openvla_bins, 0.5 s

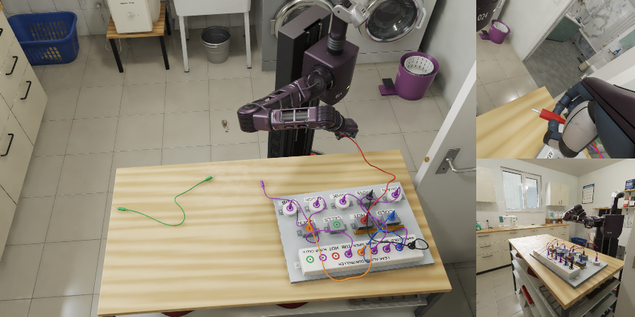R 387 -78 1574, 12 61 79, 90 -40 17, 1, tips 14 29 90, 16 47 91, 6 38 53, -9 36 47, -19 35 43. Base. Camera 1427, -3 -61 -79

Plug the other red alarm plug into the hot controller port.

128 127 127 127 128 127 2 127 121 133 126 134 132 128 128 128 128 128 128 128 128 128 128 128 128
